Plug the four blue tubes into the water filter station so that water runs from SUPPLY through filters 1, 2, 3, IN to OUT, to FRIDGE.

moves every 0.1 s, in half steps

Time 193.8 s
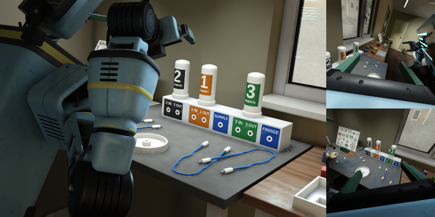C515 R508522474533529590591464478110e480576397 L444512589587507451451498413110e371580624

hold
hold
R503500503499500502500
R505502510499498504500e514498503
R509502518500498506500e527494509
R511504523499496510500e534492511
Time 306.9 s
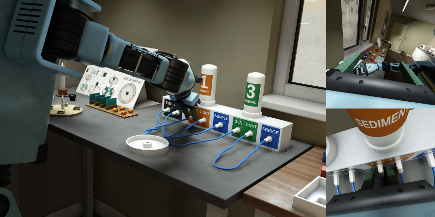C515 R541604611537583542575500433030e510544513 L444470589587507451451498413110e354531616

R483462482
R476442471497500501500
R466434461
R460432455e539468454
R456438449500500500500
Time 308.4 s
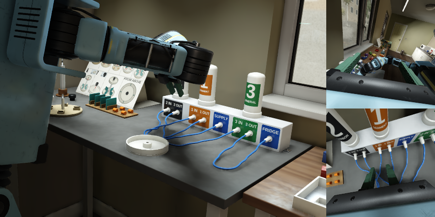C515 R523576591537583541575500433030e524533495 L444470589587507451451498413110e354531616

hold
hold
hold
hold
hold
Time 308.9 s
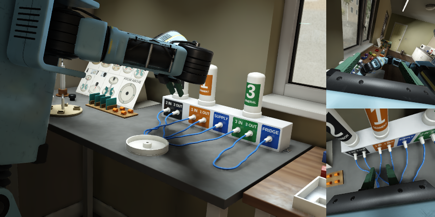C515 R523576591537583541575500433030e524533495 L444470589587507451451498413110e354531616

done
